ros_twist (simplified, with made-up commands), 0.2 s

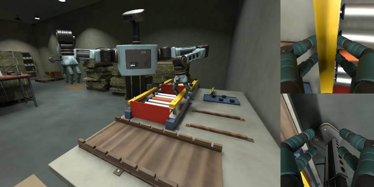R 332 -419 261, 0 0 -100, -78 -63 0, 39, tips 19 -28 131, 19 28 131, -19 28 131, -19 -28 131. L 345 242 124, 8 8 -99, -67 -73 -11, 25, tips 19 20 130, 19 -21 130, -19 -21 130, -19 20 130. Base. Camera 1086 -191 379, -94 19 -28, 20 98 -3

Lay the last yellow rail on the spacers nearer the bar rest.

right_twist: {linear: {x: 0.000, y: 0.000, z: 0.000}, angular: {x: 0.00, y: 0.00, z: 0.00}}
right_gripper: {position: 0.039}
right_thumb: {thumb_x: 0.000, thumb_y: 0.000, thumb_z: 0.000}
right_index: {index_x: 0.000, index_y: 0.000, index_z: 0.000}
right_middle: {middle_x: 0.000, middle_y: 0.000, middle_z: 0.000}
right_ring: {ring_x: 0.000, ring_y: 0.000, ring_z: 0.000}
left_twist: {linear: {x: 0.000, y: -0.004, z: -0.079}, angular: {x: 0.00, y: 0.00, z: 0.00}}
left_gripper: {position: 0.010}
left_thumb: {thumb_x: 0.000, thumb_y: 0.000, thumb_z: 0.000}
left_index: {index_x: 0.000, index_y: 0.000, index_z: 0.000}
left_middle: {middle_x: 0.000, middle_y: 0.000, middle_z: 0.000}
left_ring: {ring_x: 0.000, ring_y: 0.000, ring_z: 0.000}
cmd_vel: {linear: {x: 0.000, y: 0.000}, angular: {z: 0.00}}
